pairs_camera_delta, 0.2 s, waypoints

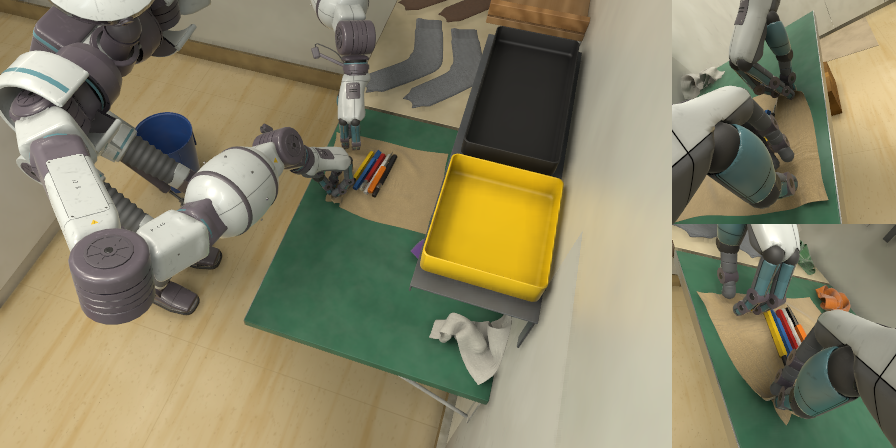R -9 -93 1386, 6 54 84, 92 -36 17, 0, tips 18 51 154, 30 61 154, 4 59 153. L 34 -225 1464, 3 59 80, -3 -80 59, 15, tips 21 -40 153, 30 -76 154, 6 -76 154. Base. Camera 1918, -1 -56 -83

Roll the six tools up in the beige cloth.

R: position x=+0 y=+0 z=+0 rotation rx=+0.1 ry=+0.1 rz=+0.1 thumb thumb_x=+7 thumb_y=+38 thumb_z=-18 index index_x=-2 index_y=-24 index_z=-12 middle middle_x=+3 middle_y=-10 middle_z=-6 | L: position x=-2 y=-3 z=+3 rotation rx=+0.1 ry=+3.5 rz=+6.1 grip=+5 thumb thumb_x=+0 thumb_y=+2 thumb_z=+0 index index_x=+0 index_y=-2 index_z=+0 middle middle_x=+0 middle_y=-2 middle_z=+0 | base forward=+0 left=+0 turn_left=+0.0
